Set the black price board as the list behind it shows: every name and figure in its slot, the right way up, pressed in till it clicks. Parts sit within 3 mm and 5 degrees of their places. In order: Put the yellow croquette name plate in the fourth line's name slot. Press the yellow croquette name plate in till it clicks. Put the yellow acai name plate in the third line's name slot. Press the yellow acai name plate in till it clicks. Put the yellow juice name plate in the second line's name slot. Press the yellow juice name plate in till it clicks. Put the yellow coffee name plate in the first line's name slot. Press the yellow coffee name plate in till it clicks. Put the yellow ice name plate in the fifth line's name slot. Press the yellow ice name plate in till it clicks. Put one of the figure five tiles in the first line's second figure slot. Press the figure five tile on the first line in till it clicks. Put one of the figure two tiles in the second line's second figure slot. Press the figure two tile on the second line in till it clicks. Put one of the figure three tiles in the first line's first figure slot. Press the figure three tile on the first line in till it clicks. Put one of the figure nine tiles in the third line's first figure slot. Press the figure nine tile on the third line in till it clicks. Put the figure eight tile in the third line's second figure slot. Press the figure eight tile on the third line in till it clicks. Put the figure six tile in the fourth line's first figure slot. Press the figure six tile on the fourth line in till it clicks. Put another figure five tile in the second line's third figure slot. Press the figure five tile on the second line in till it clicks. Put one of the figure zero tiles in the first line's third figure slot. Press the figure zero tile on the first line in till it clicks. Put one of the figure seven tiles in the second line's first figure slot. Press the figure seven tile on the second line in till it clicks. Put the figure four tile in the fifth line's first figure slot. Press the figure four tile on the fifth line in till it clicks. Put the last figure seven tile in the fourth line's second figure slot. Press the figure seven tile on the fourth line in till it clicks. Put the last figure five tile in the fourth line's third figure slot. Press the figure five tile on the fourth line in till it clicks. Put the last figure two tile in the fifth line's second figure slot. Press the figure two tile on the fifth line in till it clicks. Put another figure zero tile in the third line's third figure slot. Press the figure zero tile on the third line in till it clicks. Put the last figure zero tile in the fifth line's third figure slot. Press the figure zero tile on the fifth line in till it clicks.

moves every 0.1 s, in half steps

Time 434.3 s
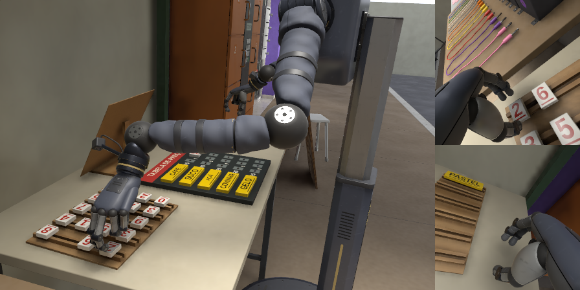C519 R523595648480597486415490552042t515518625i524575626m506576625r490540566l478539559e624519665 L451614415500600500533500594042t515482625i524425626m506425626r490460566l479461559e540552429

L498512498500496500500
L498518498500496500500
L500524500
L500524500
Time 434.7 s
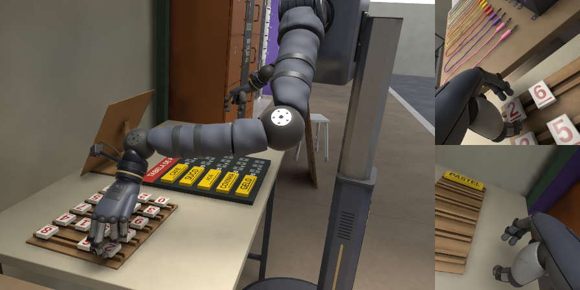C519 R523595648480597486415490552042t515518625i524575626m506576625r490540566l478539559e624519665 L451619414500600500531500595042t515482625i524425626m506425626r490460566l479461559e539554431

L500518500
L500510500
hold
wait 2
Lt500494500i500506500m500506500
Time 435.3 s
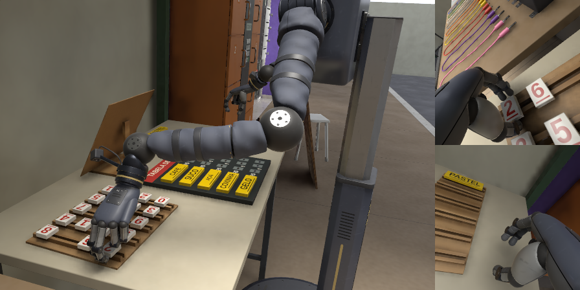C519 R523595648480597486415490552042t515518625i524575626m506576625r490540566l478539559e624519665 L451620414500600500531500595042t515482625i524425626m506425626r490460566l479461559e538554432

hold
Lt500494500i500506500m500506500
Lt500498499i500501499m500501499
Lt500493498i499503499m500503498r500500499
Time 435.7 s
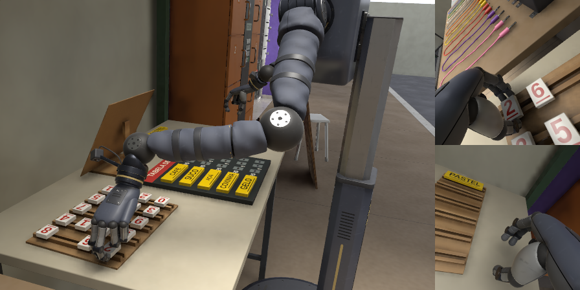C519 R523595648480597486415490552042t515518625i524575626m506576625r490540566l478539559e624519665 L451620414500600500531500595035t515480625i524429626m506429626r490460566l479461559e538554432

Lt501488497i499504499m500505498r500500497l500500498
Lt501486497i499506499m500506498
Lr500500497l501500497
L500484500r500500497
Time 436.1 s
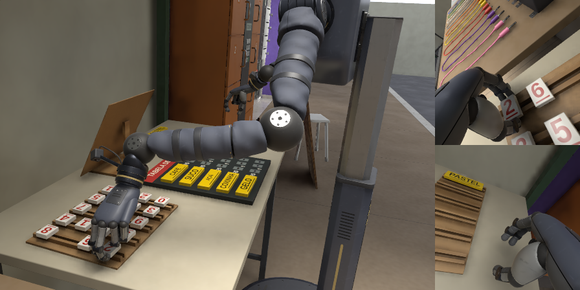C519 R523595648480597486415490552042t515518625i524575626m506576625r490540566l478539559e624519665 L451620414500600500531500595033t515478624i523429625m507429625r490460563l479461557e538554432

L500456500l501499497
L505442518500506500500r500500497
L518444549500514500500e524484478
L526458576500522500500r500499497l500500498
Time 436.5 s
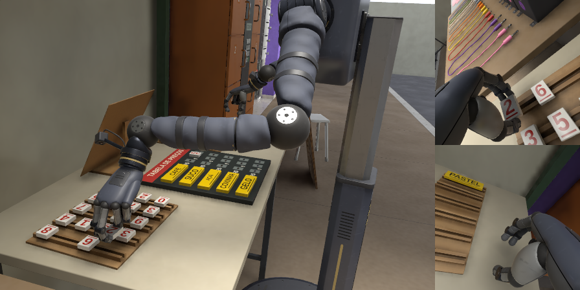C519 R523595647480597486415490552042t515518625i524575626m506576625r490540566l478539559e624519665 L453610419500600500536500593033t515478624i523429625m507429625r490460560l479460554e542552428

L531476594500528500500
L534494604500530500500
L534502606502530500500t500488498r500499498l500499498e522504502
L534502606502532498500
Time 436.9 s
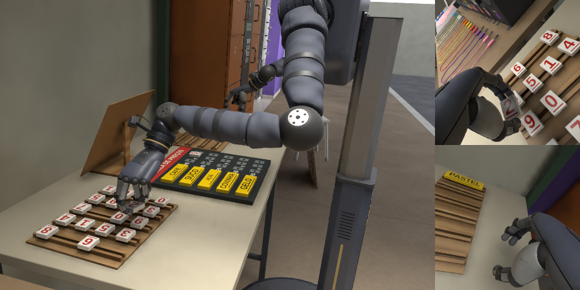C519 R523595648480597486415490552042t515518625i524575626m506576625r490540566l478539559e624519665 L460607441499600500555501583033t515478624i523429625m507429625r490459557l479460552e548552428

L534502604500532498500
L536502604500530500500t501488498r499498499l500499499
L534500606502530500500e503512512
L534502606502532500500e495512512
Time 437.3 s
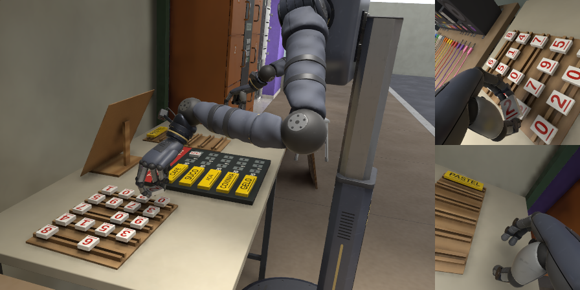C519 R523595648480597486415490552042t515518625i524575626m506576625r490540566l478539559e624519665 L468607464500600500573500568033t515478624i523429625m507429625r490457556l478459551e550555430

L534502604502532500500e493516519
L534502604502530500500e494522527
L534502606500530500500e490524531
L534502606500532500500
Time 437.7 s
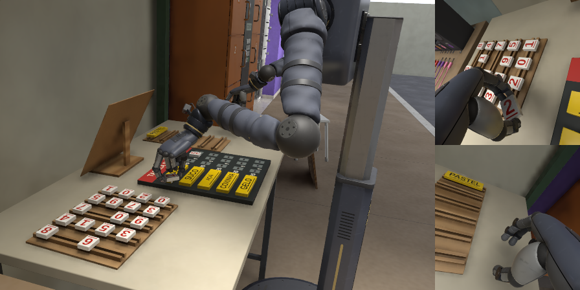C519 R523595648480597486415490552042t515518625i524575626m506576625r490540566l478539559e624519665 L475608487500600500587501549033t515478624i523429625m507429625r490457556l478458551e548559436

L534500604502532500500
L534500604502530500500
L534502604500530500500e484530547
L534502606500530498500e482528550
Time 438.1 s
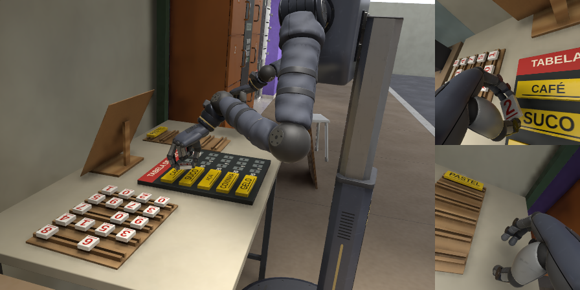C519 R523595648480597486415490552042t515518625i524575626m506576625r490540566l478539559e624519665 L483608510499600500596501527033t515478624i523429625m507429625r490457556l478458551e546566446

L534502606502532498500e484526553
L534502604502532500500e488526557
L534502604500530500500e489524561
L536500604500530500500e487520563
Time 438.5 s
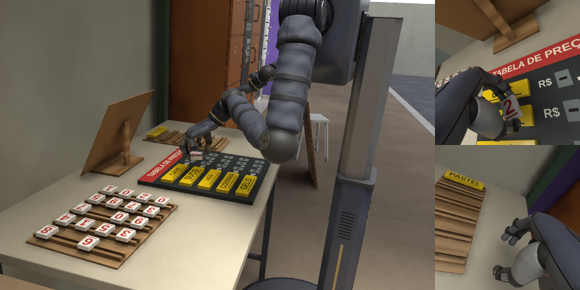C519 R523595648480597486415490552042t515518625i524575626m506576625r490540566l478539559e624519665 L491608533500600499600500504033t515478624i523429625m507429625r490457556l478458551e543572459

L536500604502530500500e487518563
L534504604502530500500e487516565
L532508604502532500500e487512567
L529518586500526500500e492508555
